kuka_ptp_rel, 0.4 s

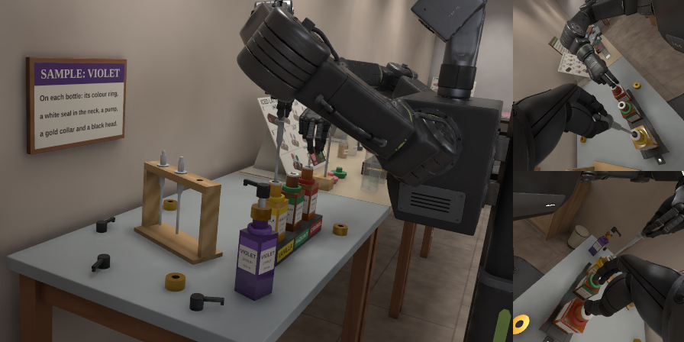R joints 112 56 -96 131 123 -57 -20, 337 -79 1019, -5 1 -100, -2 100 1, 37, tips 13 15 104, 20 64 105, 5 64 105, -9 34 56, -18 33 50. L joints 133 55 -101 122 132 -61 -14, 365 92 1115, 0 0 -100, -19 98 -1, 5, tips 12 -29 104, 20 -47 106, 5 -47 106, -8 -36 47, -18 -35 43. Torso joints 644. Base. Camera -52 1079 1249, 41 -88 -24, -89 -44 9

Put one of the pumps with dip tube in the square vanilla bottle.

R: PTP_REL {A1 -0.04, A2 0.04, A3 -0.01, A4 -0.03, A5 0.01, A6 -0.01, A7 -0.08}
R: GRIP(36.8)
L: PTP_REL {A1 -3.38, A2 3.56, A3 -5.00, A4 6.82, A5 -7.25, A6 7.49, A7 -0.02}
L: GRIP(0.0)
